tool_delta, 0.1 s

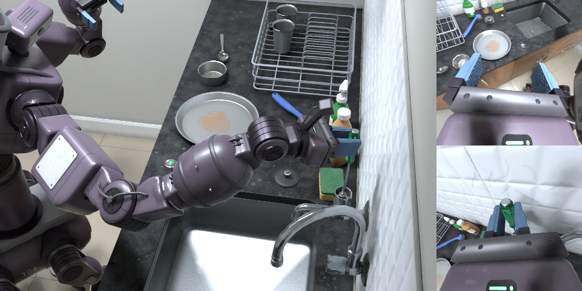R 237 800 829, 95 25 18, 19 0 -98, 21. L -356 894 1488, 70 37 -61, -69 11 -71, 94. Camera 1210, -2 69 72, 100 3 0

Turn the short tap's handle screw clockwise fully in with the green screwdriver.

R496502502479499506480 L501500501500500500500
